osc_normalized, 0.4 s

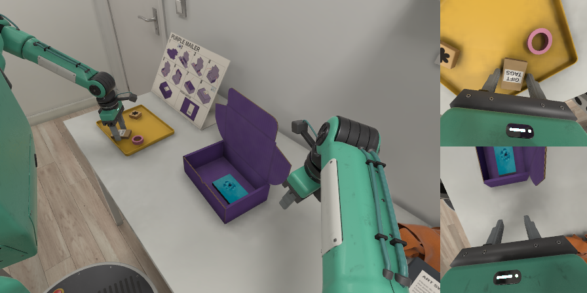R 619 -225 200, -3 27 -96, 99 10 0, 46. L 342 438 20, 7 -5 -100, -48 -88 1, 59. Base. Camera 294 -460 660, 37 66 -65, 88 -47 2

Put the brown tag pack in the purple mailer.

[0.000, 0.000, 0.000, 0.000, 0.000, 0.000, 0.16, 0.000, 0.003, -0.001, 0.000, 0.000, 0.000, 0.03, 0.000, 0.000, 0.000]
